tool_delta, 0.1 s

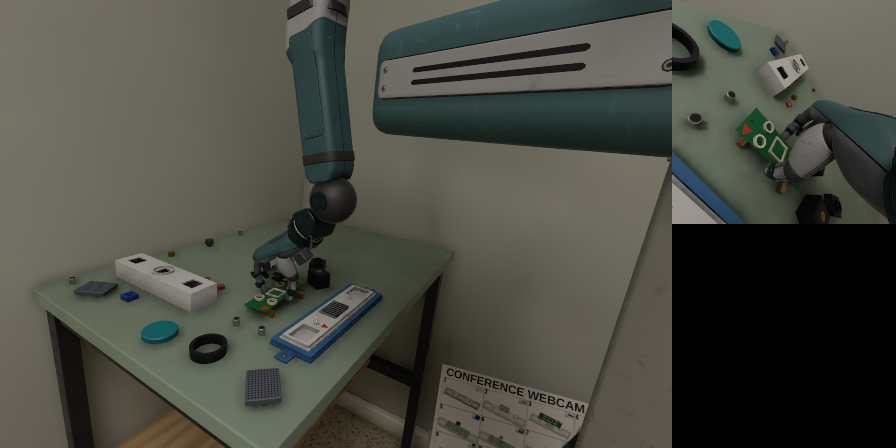R -93 309 603, 6 98 18, -91 -2 42, 28, tips 15 17 124, 15 75 125, 6 44 65. Base. Camera 1133, 2 26 96, 100 -8 0

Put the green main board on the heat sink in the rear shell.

R498500490500500500485t500506499i501493499m500500500 B500500500
